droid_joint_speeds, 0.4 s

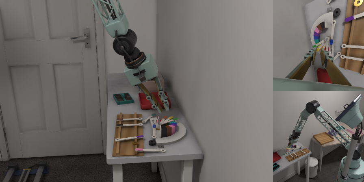R joints -18 52 104 35 -5 85, 922 272 99, 46 10 -88, -87 24 -43, 21. Torso joints 220. Base. Camera 723 -995 649, 6 93 -35, 100 -8 -2

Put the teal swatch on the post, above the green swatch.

[-0.05, 0.01, 0.06, -0.28, -0.16, -0.38, 0.88, 0.000, 0.000, 0.000, 0.000]
